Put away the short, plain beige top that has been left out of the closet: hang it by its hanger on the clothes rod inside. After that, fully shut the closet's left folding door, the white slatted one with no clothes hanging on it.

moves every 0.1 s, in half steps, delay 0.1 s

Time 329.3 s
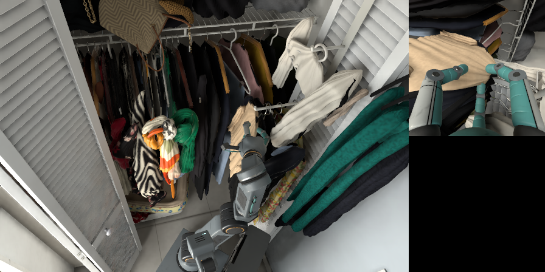C552 R559697414514533593552417522038t500473647i524514646m483520645e548754356

R504490540504496505500m483492503
R506492534504496505500m484494503
Rm484496503
hold
hold
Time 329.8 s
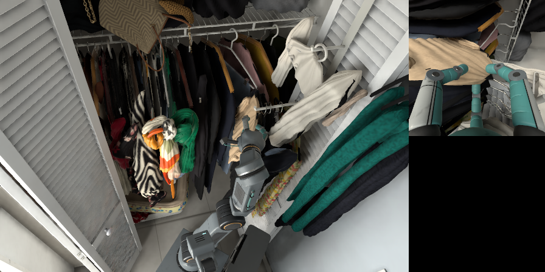C552 R558694418514530594552417519038t500473647i524514646m477512646e545753360

Rm487499502
Rm487499502
hold
Rm488499502
Rm488500502
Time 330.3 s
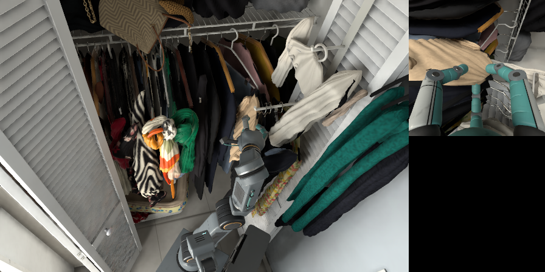C552 R558694419514530594552417519039t500473647i524514646m475512647e545753360

hold
Rm489500502
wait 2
Rm490500502
R505504511m490501502
R498504501
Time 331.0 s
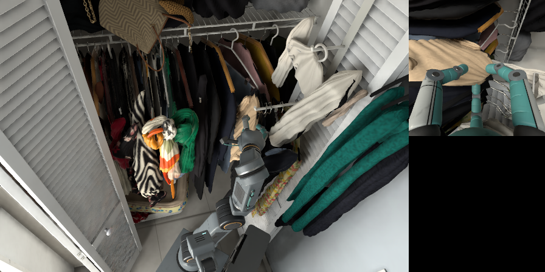C552 R558694419514530594552417519039t500473647i524514646m475513647e545753360

R491502493m491501502
R484502483502496504500
R477500477m495498501
R472498468503498501500m498497500
R472496464m501496500
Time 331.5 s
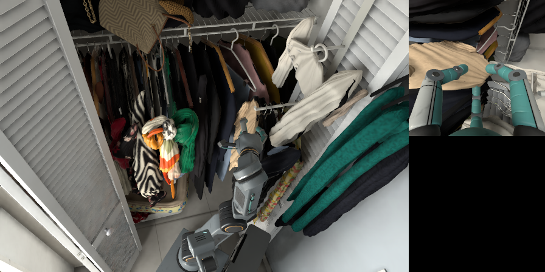C552 R555694415512530595553417519044t500473647i524514646m469517649e547754357

R484494461503498501500m503495499
R500492463504498500500m504496499
R514488470506498500500m505496498
R520486476506500500500m505497498
R524482479508500499500m504499499
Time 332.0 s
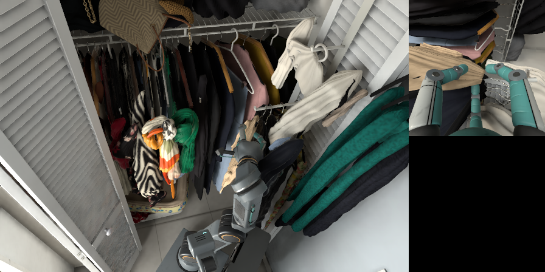C552 R554692407512527596552416517041t500473647i524514646m473512647e547754348

R521484483508500499500m503501500
R512488488m502502500
hold
hold
hold
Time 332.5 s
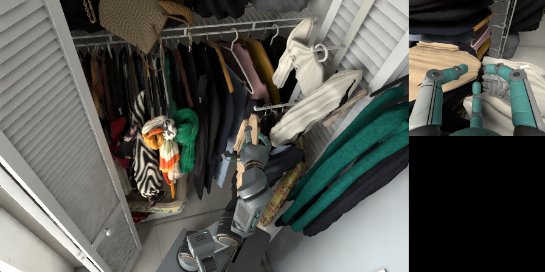C552 R558690404512523597552416514039t500473647i524514646m477513647e545754345

hold
hold
hold
hold
hold
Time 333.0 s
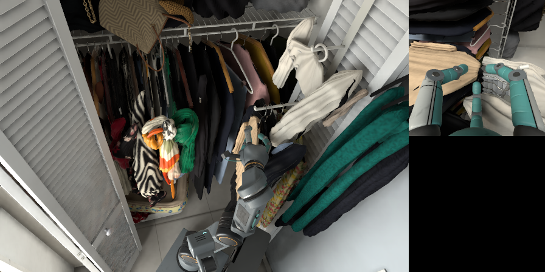C552 R558690404512523597552416514039t500473647i524514646m477513647e545754345

hold
hold
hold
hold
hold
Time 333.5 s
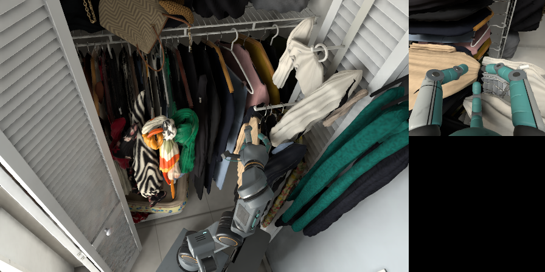C552 R558690404512523597552416514039t500473647i524514646m477513647e545754345

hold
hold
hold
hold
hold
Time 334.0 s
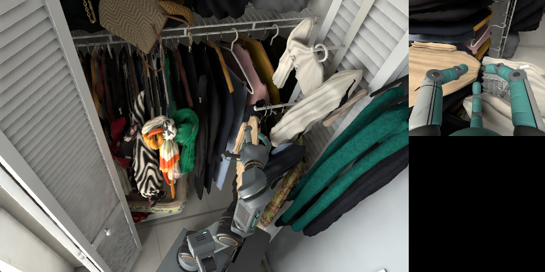C552 R558690404512523597552416514039t500473647i524514646m477513647e545754345

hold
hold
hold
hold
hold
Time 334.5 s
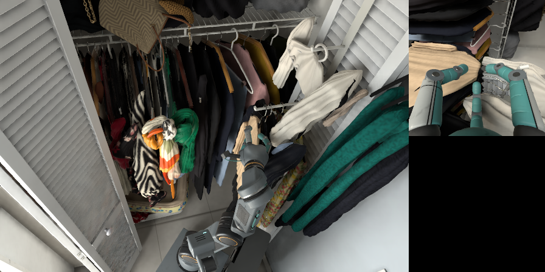C552 R558690404512523597552416514039t500473647i524514646m477513647e545754345

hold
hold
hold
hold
R500498504
R509494516502500490500
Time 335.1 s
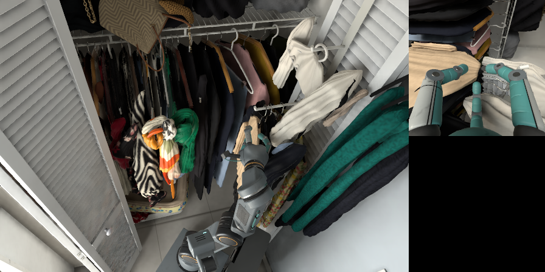C552 R558690404512523597552416514039t500473647i524514646m477513647e545754345

R519490529505500481500
R528486540506500474500
R527484543506500474500
R514488544505500481500
R501492543
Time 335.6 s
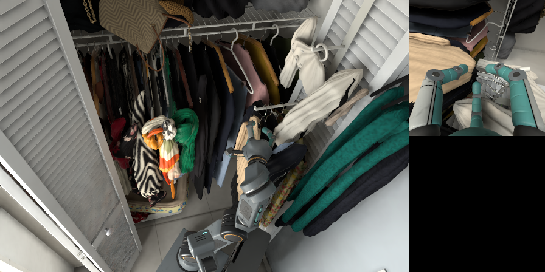C552 R563687411515517597539408511038t500473647i524514646m477513647e550755351

R492496544
R488498544
R491500530
R494500516
R488500503m499501500
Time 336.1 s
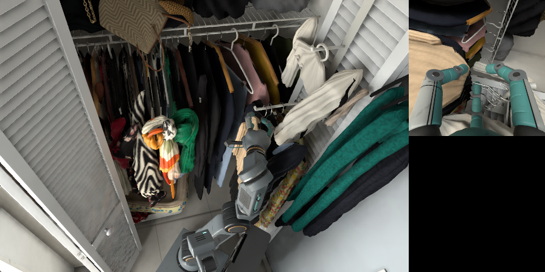C552 R562687418515516598536407510038t500473647i524514646m477513646e550755357

R477498497501500502500
R469498493500500504500
R466498492500498504500
R465498493
R467498494501498502500
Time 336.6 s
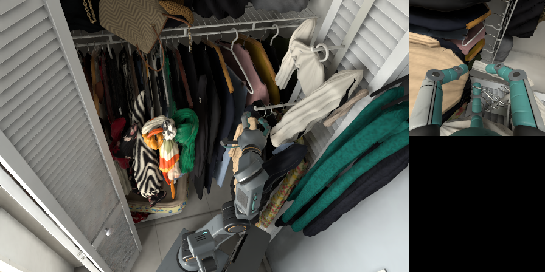C552 R557687418515516598538408510040t500473647i524514646m475514647e550755357

R475500497
R488500498500500504500m502499500
R506498498501500513500
R518496497500500522500
R518496497501500519500
